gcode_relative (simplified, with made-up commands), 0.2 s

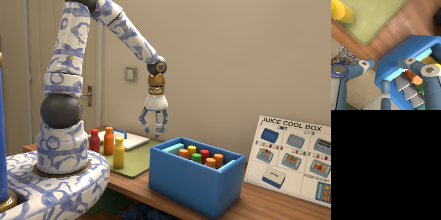R 409 -93 210, 9 2 -100, 27 -96 0, 47, tips 0 -31 147, 27 15 147, -27 16 146. Base. Camera -398 -620 493, 84 51 -20, 53 -85 6

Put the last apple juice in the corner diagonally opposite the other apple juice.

G91 G1 X-1.4 Y45.8 Z3.4 A-0.3 B2.1 C1.7 S46.5
